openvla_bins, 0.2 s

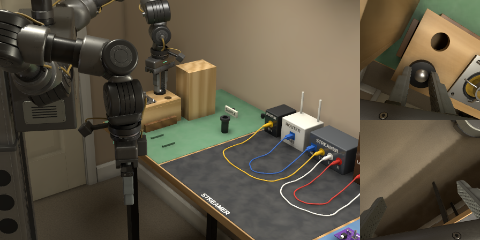R -116 141 1322, 0 90 44, -12 -44 89, 110. L -72 -120 2216, 0 90 44, -65 34 -69, 28. Camera 1782, 0 -90 -44

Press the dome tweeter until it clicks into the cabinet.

128 128 128 128 128 128 255 128 123 126 128 128 128 65
